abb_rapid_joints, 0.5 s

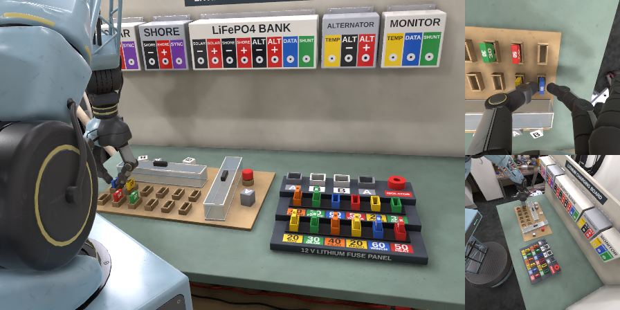R joints -36 45 23 106 -24 32 -43, 428 538 49, -4 6 -100, -46 89 7, 16, tips 0 -21 176, 30 125 157, 0 18 178, -30 119 162. Torso joints 496. Camera -12 -388 527, 63 66 -41, 70 -71 -6
MoveAbsJ [-36.3,44.7,23.4,106.4,-24.3,32.2,-43.5], vmax, fine, tool0;
g_MoveTo 15.8;
Set_thumb [0.0,-20.7,175.9];
Set_index [30.3,124.7,156.9];
Set_middle [0.0,18.4,178.0];
Set_ring [-30.3,118.9,162.1];
Set_torso [495.5];

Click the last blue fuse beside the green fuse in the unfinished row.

g_MoveTo 1.0;
Set_thumb [0.0,-12.5,175.9];
Set_index [30.3,124.5,156.9];
Set_middle [0.0,10.0,178.1];
Set_ring [-30.3,124.4,156.5];
